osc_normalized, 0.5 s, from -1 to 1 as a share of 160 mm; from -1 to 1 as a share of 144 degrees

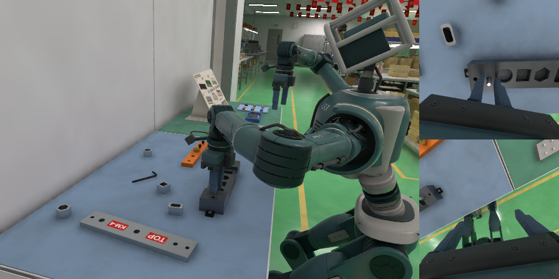R 319 -150 227, 0 0 -100, 0 -100 0, 110. L 342 325 58, 1 1 -100, 0 -100 -1, 22. Base. Camera 13 987 458, 45 -83 -33, -87 -49 5

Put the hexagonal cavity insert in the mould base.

[0.000, 0.000, 0.000, 0.000, 0.000, 0.000, -1.00, 0.048, 0.123, 0.215, -0.001, 0.002, 0.042, 0.61, 0.000, 0.000, 0.000]
